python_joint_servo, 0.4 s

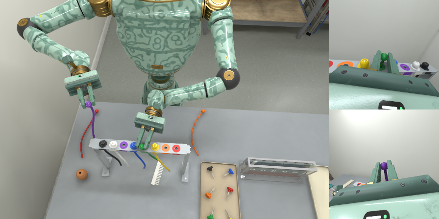R joints 74 66 -80 130 -11 -43 -70, 528 -181 512, 89 44 12, 44 -90 2, 18. L joints 71 16 -99 93 -3 -83 -52, 597 -13 347, 98 -21 0, -21 -98 -1, 18. Torso joints 443. Base. Camera 887 94 1109, -51 -4 -86, -7 100 0
right.servo_j([1.289, 1.153, -1.393, 2.260, -0.200, -0.758, -1.218])
right.gripper.move(0.018)
left.servo_j([1.246, 0.278, -1.732, 1.618, -0.058, -1.445, -0.911])
left.gripper.move(0.018)
torso.move(0.443)
base.move(0.000, 0.000, 0.000)

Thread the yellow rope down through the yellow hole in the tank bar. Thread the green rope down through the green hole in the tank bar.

right.servo_j([1.499, 1.093, -1.352, 2.254, 0.097, -0.965, -1.295])
right.gripper.move(0.000)
left.servo_j([1.234, 0.277, -1.739, 1.613, -0.065, -1.445, -0.908])
left.gripper.move(0.031)
